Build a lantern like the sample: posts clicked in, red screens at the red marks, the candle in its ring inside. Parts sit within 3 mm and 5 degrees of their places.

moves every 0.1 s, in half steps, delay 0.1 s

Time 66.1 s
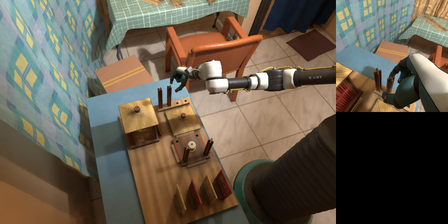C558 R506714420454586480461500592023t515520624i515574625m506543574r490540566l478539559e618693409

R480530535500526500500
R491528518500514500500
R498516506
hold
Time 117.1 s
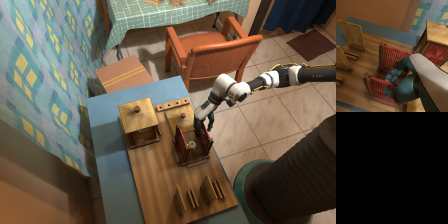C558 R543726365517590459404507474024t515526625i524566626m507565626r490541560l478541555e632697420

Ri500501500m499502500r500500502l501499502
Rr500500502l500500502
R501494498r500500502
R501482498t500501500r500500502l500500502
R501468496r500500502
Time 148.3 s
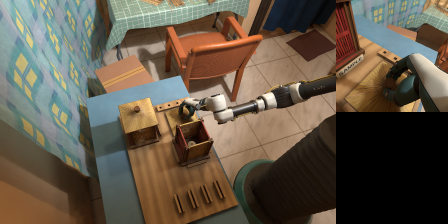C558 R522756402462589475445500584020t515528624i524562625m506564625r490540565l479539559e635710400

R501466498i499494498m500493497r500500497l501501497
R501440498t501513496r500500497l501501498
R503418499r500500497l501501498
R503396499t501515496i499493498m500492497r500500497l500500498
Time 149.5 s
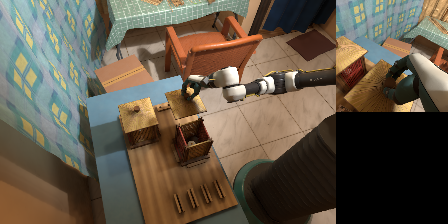C558 R523702397462589475445500584018t515529624i524562625m506564626r490542557l479541552e622698407

R519422412
R522450397
R524478394
R523510396
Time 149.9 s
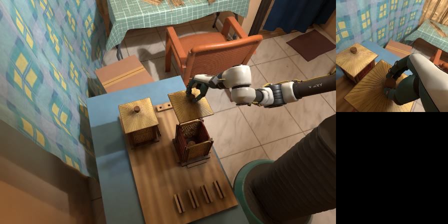C558 R526689382462589475445500584018t515529624i524562625m506564626r490542556l478542551e616700390

R521534406
R516560432
R512574456
R507564478
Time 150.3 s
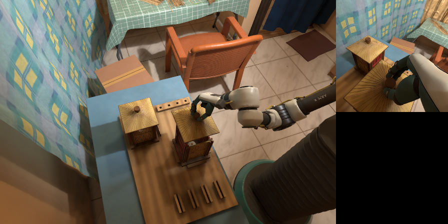C558 R530695363462589476445500583018t515529624i524562625m506564626r490542556l478542551e621705369

R505542492
R504518498
hold
hold
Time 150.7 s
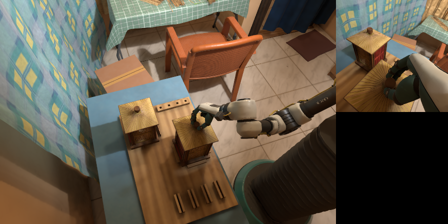C558 R531706361462589476445500584018t515529624i524562625m506564626r490542556l478542551e627709367

hold
R502500497502500497500
R502504497503502495500
R502508497503502495500
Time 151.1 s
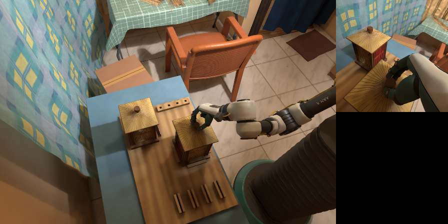C558 R531707360464590477445500584018t515529624i524562625m506564626r490542556l478542551e626709366

R503512499502502497500
R503514499
R503514499
R503508499
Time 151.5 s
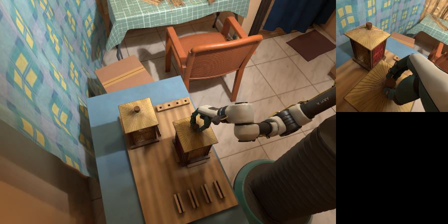C558 R531710360465591478446500584018t515529624i524562625m506564626r490542556l478542551e627710366

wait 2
Rt501508498i499496499m500495498
Rt499500500i500499500m500499500
Rt500498500i500502500m500502500
Rt500496500i500504500m500504500
Rt500491500i500511500m500511500r500499502l500499501
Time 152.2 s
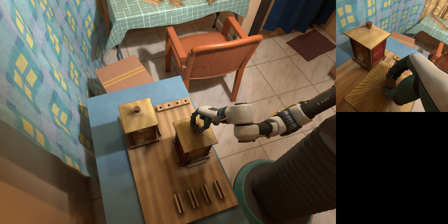C558 R531710361465591478446500584022t515527625i524563625m507565626r490542556l478542551e627710366

Rt500482499i500519500m500518499r500497503l501497503
Rt500486500m500514500r500499506l500499504
Rt500492500i500509500r500499504l500499503
Rr500500503l500499506
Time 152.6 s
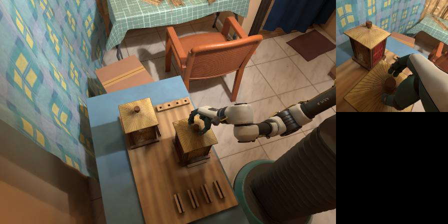C558 R531711361465591478446500584053t515513624i524580625m507581625r490540559l479540553e627710366

Rr500500502
Rr500500502
Rr500500502
R503490499r500500502
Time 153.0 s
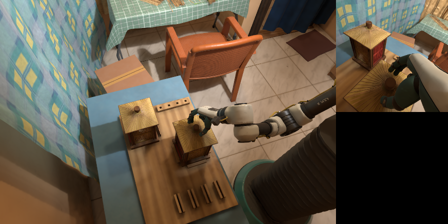C558 R531711360465591478446500584057t515511625i524582626m507583626r490540564l478539559e627710366

R503476499r500500502
R506458499
R507444500
R518442502
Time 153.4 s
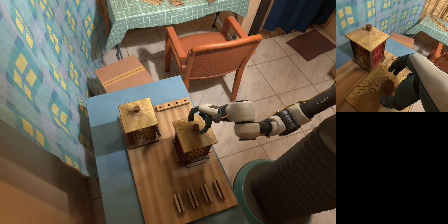C558 R531704361465591478446500584057t515511625i524582626m507583626r490540566l478539559e625708365

R535450509
R555464515
R568476520
R566484519
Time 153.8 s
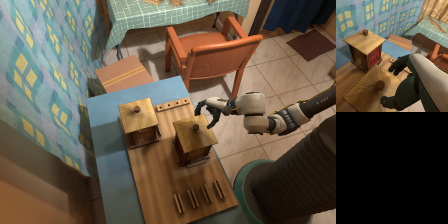C558 R540697364465591478446500584057t515511625i524582626m507583626r490540566l478539559e626709367

R552488515
R533492507
hold
hold
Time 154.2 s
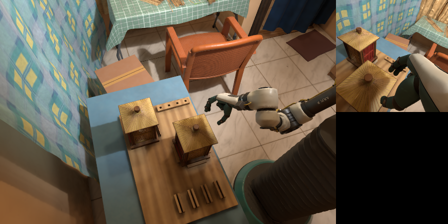C558 R547696366465591478446500584057t515511625i524582626m507583626r490540566l478539559e629711369

hold
hold
hold
hold
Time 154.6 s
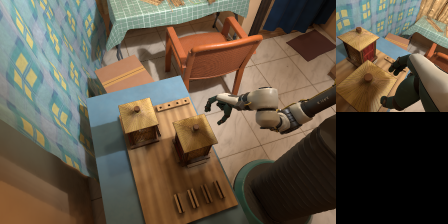C558 R547696366465591478446500584057t515511625i524582626m507583626r490540566l478539559e629711369

hold
hold
hold
hold
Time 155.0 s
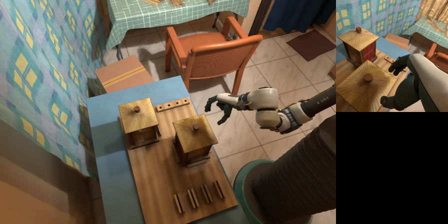C558 R547696366465591478446500584057t515511625i524582626m507583626r490540566l478539559e629711369

hold
hold
hold
hold
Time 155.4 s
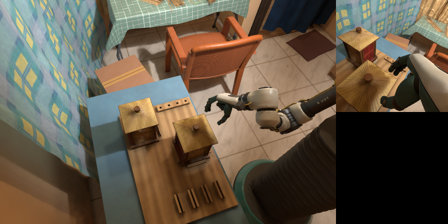C558 R547696366465591478446500584057t515511625i524582626m507583626r490540566l478539559e629711369

done
